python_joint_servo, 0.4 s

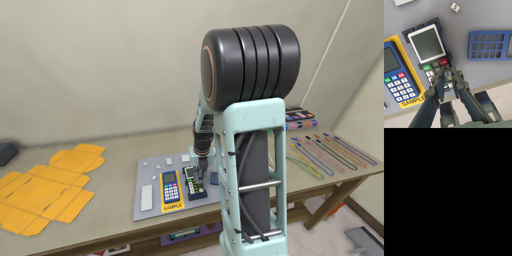R joints -5 18 -11 125 6 37 -4, 411 -32 75, 1 0 -100, -12 -99 0, 15. Torso joints 387. Base. Camera 5 112 659, 79 -21 -57, -25 -97 0
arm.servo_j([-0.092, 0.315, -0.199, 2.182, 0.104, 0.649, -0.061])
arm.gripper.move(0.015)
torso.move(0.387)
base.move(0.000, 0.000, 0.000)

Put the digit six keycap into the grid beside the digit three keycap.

arm.servo_j([-0.080, 0.314, -0.181, 2.194, 0.098, 0.644, -0.131])
arm.gripper.move(0.011)
